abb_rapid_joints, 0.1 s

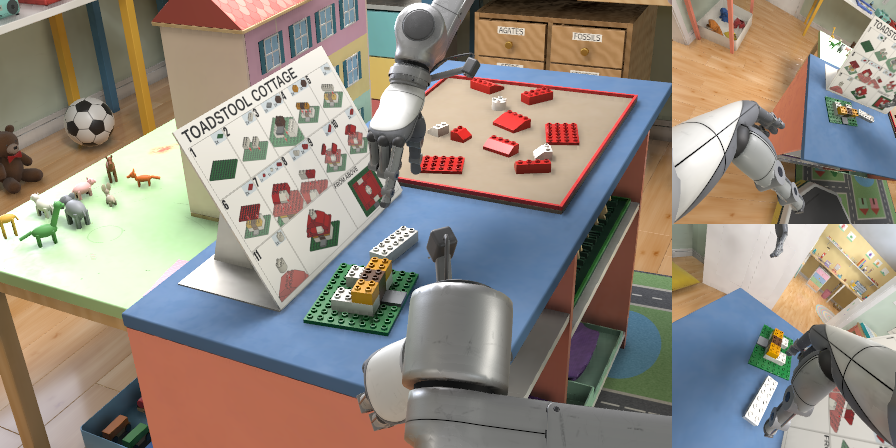R joints -59 145 33 108 -5 17 105, 571 -228 126, 0 0 -100, 57 82 0, 73, tips 9 -10 133, 17 110 135, 7 47 80, -11 43 71. L joints 51 69 -41 75 -62 81 -157, 603 299 176, -53 -63 -57, -83 25 50, 104, tips 9 10 133, 25 -112 135, 6 -113 135, -11 -113 131. Torso joints 591. Base. Camera 719 974 716, -3 -88 -48, -100 7 -7
T_ROB_R: MoveAbsJ [-58.8,145.3,32.7,107.6,-4.7,17.2,104.7], vmax, fine, tool0;
T_ROB_R: g_MoveTo 72.6;
T_ROB_R: Set_thumb [8.7,-10.1,133.0];
T_ROB_R: Set_index [16.6,110.4,134.9];
T_ROB_R: Set_middle [6.7,46.9,79.9];
T_ROB_R: Set_ring [-10.7,43.3,71.5];
T_ROB_L: MoveAbsJ [51.0,68.7,-40.9,74.7,-61.9,81.3,-156.9], vmax, fine, tool0;
T_ROB_L: g_MoveTo 103.7;
T_ROB_L: Set_thumb [8.8,9.9,133.1];
T_ROB_L: Set_index [24.9,-112.4,134.8];
T_ROB_L: Set_middle [6.5,-112.6,135.3];
T_ROB_L: Set_ring [-11.4,-113.1,131.3];
Set_torso [590.9];
Set_base [0.0,0.0,0.0];

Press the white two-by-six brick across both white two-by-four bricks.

T_ROB_R: MoveAbsJ [-58.6,145.2,32.6,107.7,-4.8,17.3,104.7], vmax, fine, tool0;
T_ROB_R: g_MoveTo 72.7;
T_ROB_R: Set_thumb [8.6,-10.1,133.3];
T_ROB_R: Set_index [16.6,112.5,134.7];
T_ROB_R: Set_middle [6.7,47.0,79.4];
T_ROB_R: Set_ring [-10.7,43.2,70.8];
Set_base [0.0,0.1,0.0];
